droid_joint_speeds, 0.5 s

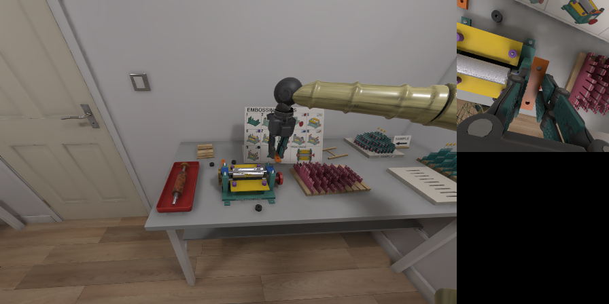R joints 127 51 69 113 113 89 57, 648 -217 172, 1 -1 -100, 1 -100 1, 21. Torso joints 463. Base. Camera 138 -4 511, 83 -3 -55, -4 -100 0

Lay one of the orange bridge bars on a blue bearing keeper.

[-0.01, 0.00, -0.02, 0.14, -0.02, -0.07, 0.12, 0.86, 0.000, 0.000, 0.000, 0.000]
